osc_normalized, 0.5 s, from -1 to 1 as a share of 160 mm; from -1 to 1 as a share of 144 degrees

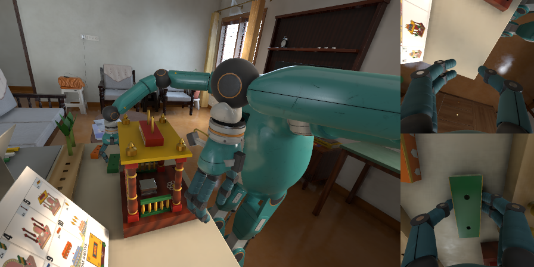R 572 -297 21, 0 0 -100, -100 7 0, 46, tips 0 -32 146, 12 31 147, -12 31 147. L 381 339 273, 0 0 -100, -93 -36 0, 40, tips 0 29 145, 12 -28 146, -12 -28 146. Base. Camera 541 579 539, -40 -83 -38, -92 38 12

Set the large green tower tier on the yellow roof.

[-0.001, -0.001, 0.260, 0.000, 0.000, 0.000, 0.56, 0.000, 0.100, -0.028, 0.000, -0.076, -0.024, 0.000, -0.079, -0.024, 0.000, 0.000, 0.000, 0.000, 0.000, 0.000, 0.37, 0.000, 0.000, 0.000, 0.000, 0.000, 0.000, 0.000, 0.000, 0.000, 0.000, 0.000, 0.000]
